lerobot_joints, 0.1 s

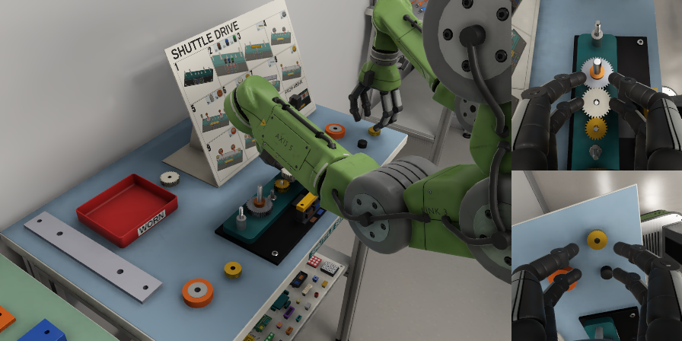R joints 30 -26 59 74 52 -138 -143, 384 -374 932, 0 0 -100, -97 26 0, 40, tips 18 -28 146, 18 28 147, -18 28 147, -18 -28 147. L joints -21 -27 73 49 65 -98 49, 433 -91 944, 0 -60 -80, -100 1 0, 25, tips 18 21 147, 18 -20 147, -18 -24 147, -18 24 147. Torso joints 811. Base. Camera 37 637 1530, 45 -67 -59, -82 -57 2
{"right_j1.pos": 30.4, "right_j2.pos": -26.2, "right_j3.pos": 59.5, "right_j4.pos": 74.5, "right_j5.pos": 52.5, "right_j6.pos": -137.6, "right_j7.pos": -143.2, "right_grip.pos": 32, "right_thumb_x.pos": 18.5, "right_thumb_y.pos": -28.1, "right_thumb_z.pos": 146.2, "right_index_x.pos": 18.4, "right_index_y.pos": 28.0, "right_index_z.pos": 146.7, "right_middle_x.pos": -18.4, "right_middle_y.pos": 28.0, "right_middle_z.pos": 146.6, "right_ring_x.pos": -18.4, "right_ring_y.pos": -28.4, "right_ring_z.pos": 146.6, "left_j1.pos": -21.2, "left_j2.pos": -26.6, "left_j3.pos": 72.5, "left_j4.pos": 48.9, "left_j5.pos": 64.5, "left_j6.pos": -97.6, "left_j7.pos": 49.3, "left_grip.pos": 20, "left_thumb_x.pos": 18.5, "left_thumb_y.pos": 20.9, "left_thumb_z.pos": 146.7, "left_index_x.pos": 18.4, "left_index_y.pos": -20.4, "left_index_z.pos": 146.7, "left_middle_x.pos": -18.4, "left_middle_y.pos": -23.7, "left_middle_z.pos": 147.0, "left_ring_x.pos": -18.4, "left_ring_y.pos": 24.1, "left_ring_z.pos": 147.1, "t1.pos": 810.9, "forward.pos": 0.0, "left.pos": 0.0, "turn_left.pos": 0.0}

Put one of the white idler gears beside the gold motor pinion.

{"right_j1.pos": 30.4, "right_j2.pos": -26.2, "right_j3.pos": 59.5, "right_j4.pos": 74.4, "right_j5.pos": 52.5, "right_j6.pos": -137.6, "right_j7.pos": -143.2, "right_grip.pos": 32, "right_thumb_x.pos": 18.5, "right_thumb_y.pos": -28.0, "right_thumb_z.pos": 146.2, "right_index_x.pos": 18.4, "right_index_y.pos": 27.8, "right_index_z.pos": 146.8, "right_middle_x.pos": -18.4, "right_middle_y.pos": 28.1, "right_middle_z.pos": 146.5, "right_ring_x.pos": -18.4, "right_ring_y.pos": -27.7, "right_ring_z.pos": 146.5, "left_j1.pos": -21.2, "left_j2.pos": -26.0, "left_j3.pos": 71.1, "left_j4.pos": 48.4, "left_j5.pos": 64.0, "left_j6.pos": -96.1, "left_j7.pos": 47.9, "left_grip.pos": 20, "left_thumb_x.pos": 18.5, "left_thumb_y.pos": 20.7, "left_thumb_z.pos": 146.2, "left_index_x.pos": 18.4, "left_index_y.pos": -20.7, "left_index_z.pos": 146.5, "left_middle_x.pos": -18.4, "left_middle_y.pos": 13.3, "left_middle_z.pos": 130.0, "left_ring_x.pos": -18.4, "left_ring_y.pos": -11.9, "left_ring_z.pos": 130.1, "t1.pos": 810.9, "forward.pos": 0.1, "left.pos": 0.0, "turn_left.pos": 0.0}
